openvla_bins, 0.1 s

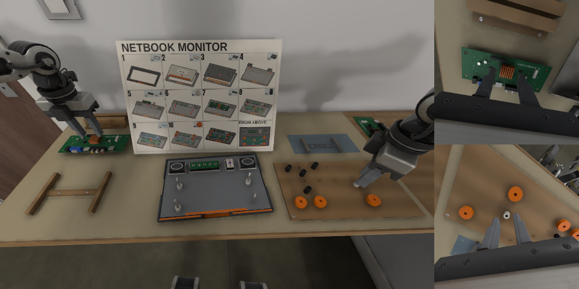R 358 79 417, 0 68 73, -68 54 -50, 26. L -377 -37 511, 0 68 73, 100 -2 2, 41. Base. Head 4 47. Camera 1255, 0 -68 -73

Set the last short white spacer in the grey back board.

128 131 131 128 128 128 60 128 128 128 128 128 128 95 128 128 128 128 128
